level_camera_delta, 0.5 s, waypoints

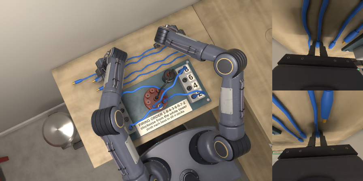R 242 1122 454, 55 79 27, -44 0 90, 14. L -190 1122 241, -49 84 -24, 44 0 -90, 14. Base. Camera 1138, 0 99 16, 100 0 0

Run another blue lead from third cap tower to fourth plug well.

R499470494495500511486 L501473494506500488486 B500500500
